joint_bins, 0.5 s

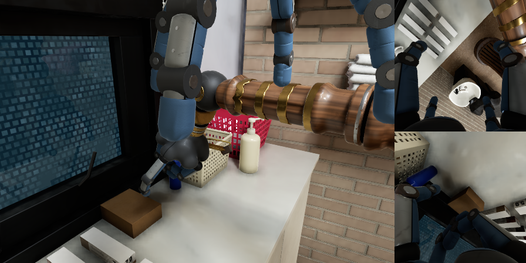R joints -56 87 90 67 97 61 80, 918 66 1213, 48 -3 -88, 4 100 -1, 125, tips 0 -75 179, -26 0 110, 0 70 179, 14 0 140. L joints 58 114 -70 101 -62 104 -40, 615 288 1518, 0 0 -100, 0 -100 0, 195, tips 0 110 179, 110 0 179, 0 -110 179, -110 0 179. Torso joints 515. Camera 522 516 1561, 52 -78 -34, -83 -55 0

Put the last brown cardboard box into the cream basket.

141 114 126 81 121 114 168 163 128 128 128 128 128 128 128 128 128 128 128 128 128 128 128 128 128 128 128 255 128 128 128 128 128 128 128 128 128 128 128 128 128
